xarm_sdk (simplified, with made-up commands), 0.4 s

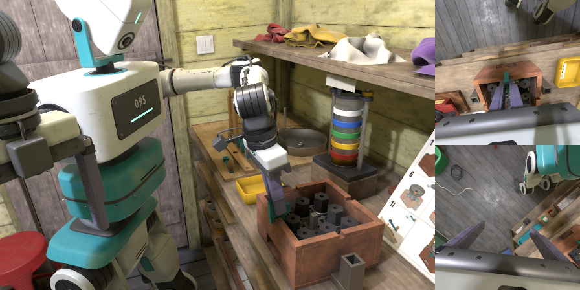R 240 -400 1137, 0 0 -100, 34 94 0, 128. L 479 -33 987, 18 11 -98, -55 84 0, 11. Base. Camera 557 -632 1403, -30 87 -40, 95 30 -7
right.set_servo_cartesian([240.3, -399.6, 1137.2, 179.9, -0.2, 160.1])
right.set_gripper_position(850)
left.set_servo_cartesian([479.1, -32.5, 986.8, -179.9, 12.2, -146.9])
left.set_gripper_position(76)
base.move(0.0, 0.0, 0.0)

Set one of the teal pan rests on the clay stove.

right.set_servo_cartesian([240.2, -399.6, 1137.3, 179.9, -0.2, 160.1])
left.set_servo_cartesian([479.0, -32.5, 976.8, -179.9, 12.2, -146.9])
left.set_gripper_position(0)
